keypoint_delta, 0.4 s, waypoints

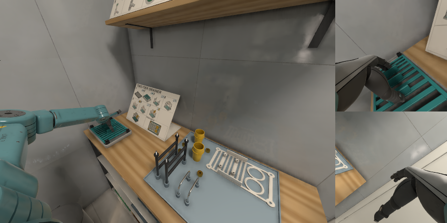R 540 276 43, 27 94 21, 51 -32 80, 96, tips 15 -12 123, 24 105 124, 6 106 125. L -398 460 608, 5 97 22, 77 11 -63, 78, tips 16 -1 125, 24 -95 126, 5 -94 125. Base. Head 34 29. Camera 507, 0 49 87, 100 0 0

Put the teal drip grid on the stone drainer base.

R500500500t500500500i499500500m500500500 L500510500488498509511501490t501473499i500512501m500515499 B500500500
